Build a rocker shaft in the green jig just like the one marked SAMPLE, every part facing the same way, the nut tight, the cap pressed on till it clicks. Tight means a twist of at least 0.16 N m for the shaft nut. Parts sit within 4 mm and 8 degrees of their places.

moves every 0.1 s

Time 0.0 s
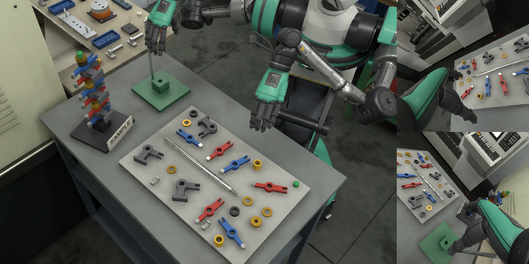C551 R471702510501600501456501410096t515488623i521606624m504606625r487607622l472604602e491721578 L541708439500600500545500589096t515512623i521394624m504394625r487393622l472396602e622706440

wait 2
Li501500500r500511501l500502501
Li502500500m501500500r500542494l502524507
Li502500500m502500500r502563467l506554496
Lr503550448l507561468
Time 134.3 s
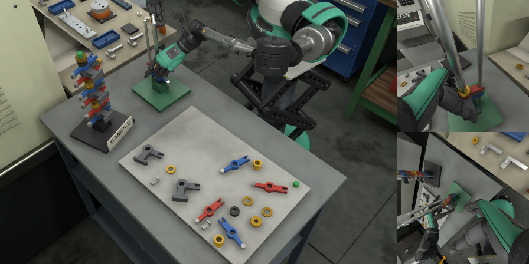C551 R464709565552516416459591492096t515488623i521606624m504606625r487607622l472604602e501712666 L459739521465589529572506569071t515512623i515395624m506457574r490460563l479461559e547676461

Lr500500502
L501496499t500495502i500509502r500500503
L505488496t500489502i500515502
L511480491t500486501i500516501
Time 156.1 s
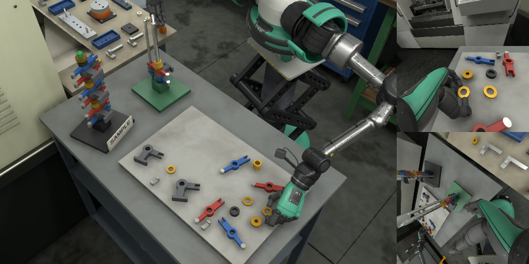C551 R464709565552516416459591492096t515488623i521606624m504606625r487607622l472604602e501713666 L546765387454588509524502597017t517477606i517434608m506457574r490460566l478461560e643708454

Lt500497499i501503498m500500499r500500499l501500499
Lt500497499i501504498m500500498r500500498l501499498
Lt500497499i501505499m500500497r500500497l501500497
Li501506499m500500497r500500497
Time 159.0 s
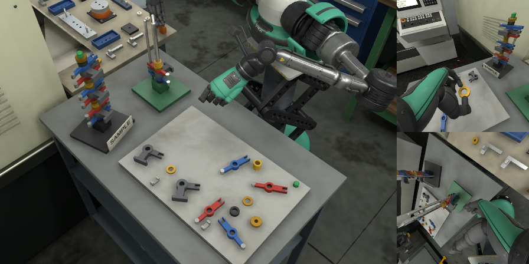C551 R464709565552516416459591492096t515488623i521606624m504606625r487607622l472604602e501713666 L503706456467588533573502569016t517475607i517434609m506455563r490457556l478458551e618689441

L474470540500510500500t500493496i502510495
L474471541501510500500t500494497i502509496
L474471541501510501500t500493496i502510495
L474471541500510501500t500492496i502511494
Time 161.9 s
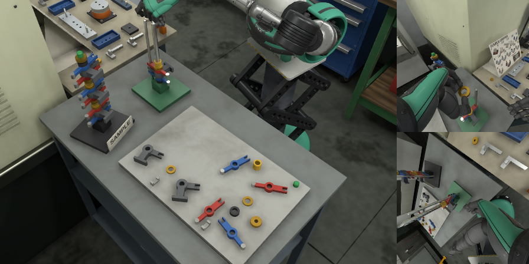C551 R464709565552516416459591492096t515488623i521606624m504606625r487607622l472604602e501713666 L459682521479588542591502541016t517475607i517434609m506455564r489457557l478458552e560657461

L501516500
L501518499r500501501e501502497
L500518499
L500516500l500501501
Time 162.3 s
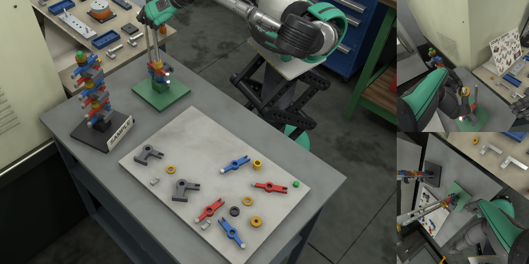C551 R464709565552516416459591492096t515488623i521606624m504606625r487607622l472604602e501712666 L459688521478588543591502541015t517475607i517434609m506456564r490458558l478458552e561659460

L501521500
L500526500
L500534500
L500540500e497509496
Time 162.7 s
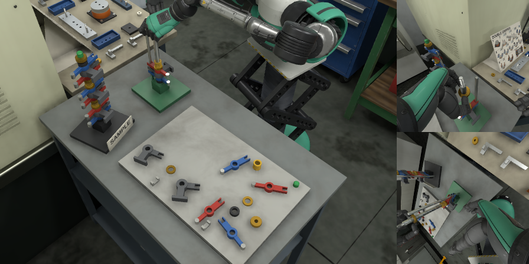C551 R464709565552516416459591492096t515488623i521606624m504606625r487607622l472604602e501712666 L459701521479588543591502541015t517475607i517434609m506456564r490458558l478459553e560662458

L501542500e497508497
L501543500
L501543500
L501541500
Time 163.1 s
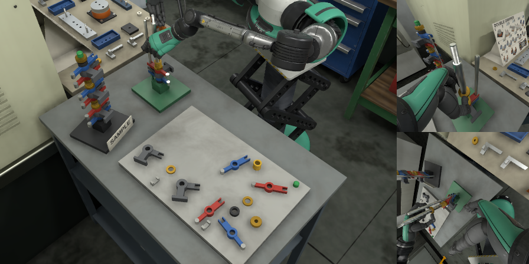C551 R464709565552516416459591492096t515488623i521606624m504606625r487607622l472604602e501712666 L459719521479588543591502541015t517475607i517434609m506456564r490458558l478459553e558667456

L500534500
L500526500e495507500
L501518500
L501511500
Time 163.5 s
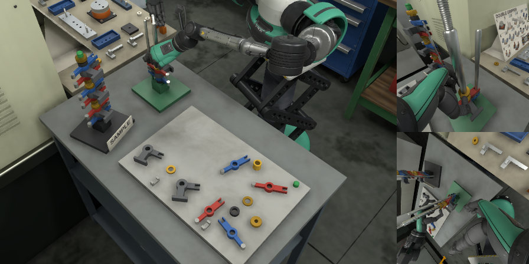C551 R464709565552516416459591492096t515488623i521606624m504606625r487607622l472604602e501712666 L459730521479588543591502541015t517475607i517434609m506456564r490458558l478459553e556671455

L501506500
L500502500
hold
hold
Lt499497498i501507497r500499499l501499499
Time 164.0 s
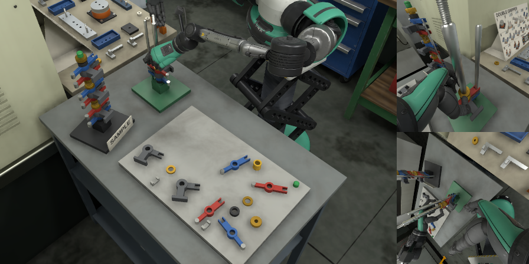C551 R464709565552516416459591492096t515488623i521606624m504606625r487607622l472604602e501712666 L459730521478588543591503541015t517475607i517434608m506456564r490458558l478459553e556672455

Lt500496498i502508497m500499499r500499498
Lt500495498i502509497l500499499
Lt500494497i502509496l500500499
Li501510496m500500499
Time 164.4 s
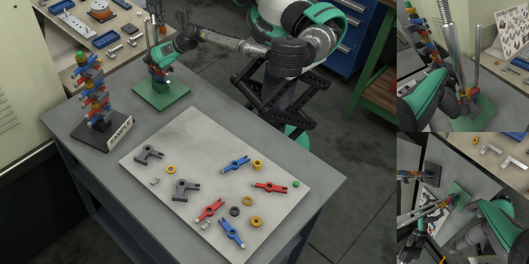C551 R464709565552516416459591492096t515488623i521606624m504606625r487607622l472604602e501712666 L459730521478588543591502541016t517475607i518434608m506455564r490457556l478458551e556672455

Li501509496
Lt500494498
Lt500496501i500505503
Lt503503510i498491514m500501503r500500501
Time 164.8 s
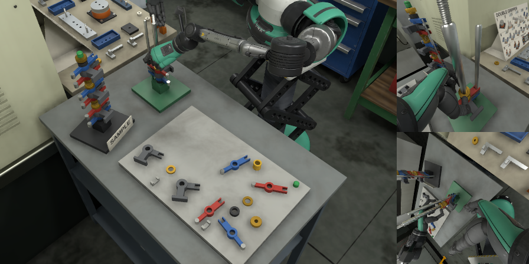C551 R464709565552516416459591492096t515488623i521606624m504606625r487607622l472604602e501712666 L459730521478588543591503541016t517475608i517434609m506455563r490457556l478458551e556672455

Lt497521517i497471517m500501506r500500503l500501501
Lt495531514i497463509m500503508r500501504l501501503
Lt498530506i500473501m500501508r500501505l501503506
Lt501518499m500500506l501502507
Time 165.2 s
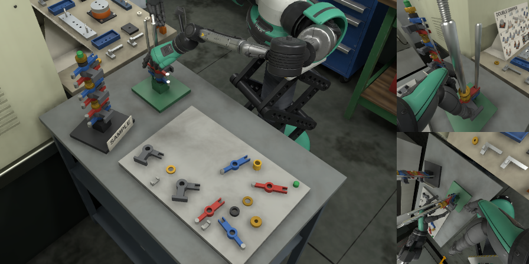C551 R464709565552516416459591492096t515488623i521606624m504606625r487607622l472604602e501712666 L459731521479588543591502541061t514504625i514398624m507458571r490458560l479460554e556672455

Lt501508498
Lr500500502
L501498499t499494501i500502501r500501504
L503489495t500488501i500507501
